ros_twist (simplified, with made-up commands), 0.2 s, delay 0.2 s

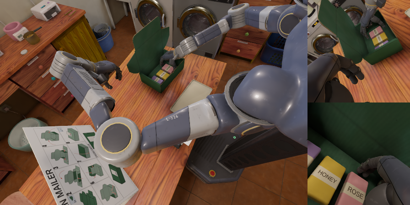R 528 -53 844, 0 -1 -100, 100 2 0, 89, tips 15 -5 124, 24 98 125, 7 99 125, -10 40 65, -21 39 59. L 557 299 1044, 2 0 -100, -19 98 0, 41, tips 15 -19 124, 24 -75 125, 6 -75 125, -10 -40 66, -21 -39 60. Base. Camera 121 453 1550, 39 -31 -87, -75 -65 -10

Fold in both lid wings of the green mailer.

right_twist: {linear: {x: 0.002, y: -0.012, z: 0.184}, angular: {x: 0.00, y: 0.00, z: 0.04}}
right_gripper: {position: 0.088}
right_thumb: {thumb_x: 0.000, thumb_y: 0.000, thumb_z: 0.000}
right_index: {index_x: 0.000, index_y: 0.000, index_z: 0.000}
right_middle: {middle_x: 0.000, middle_y: 0.000, middle_z: 0.000}
right_ring: {ring_x: 0.000, ring_y: 0.000, ring_z: 0.000}
right_little: {little_x: 0.000, little_y: 0.000, little_z: 0.000}
left_twist: {linear: {x: 0.000, y: 0.000, z: 0.000}, angular: {x: 0.00, y: 0.00, z: 0.00}}
left_gripper: {position: 0.041}
left_thumb: {thumb_x: 0.000, thumb_y: 0.000, thumb_z: 0.000}
left_index: {index_x: 0.000, index_y: 0.000, index_z: 0.000}
left_middle: {middle_x: 0.000, middle_y: 0.000, middle_z: 0.000}
left_ring: {ring_x: 0.000, ring_y: 0.000, ring_z: 0.000}
left_little: {little_x: 0.000, little_y: 0.000, little_z: 0.000}
cmd_vel: {linear: {x: 0.000, y: 0.000}, angular: {z: 0.00}}
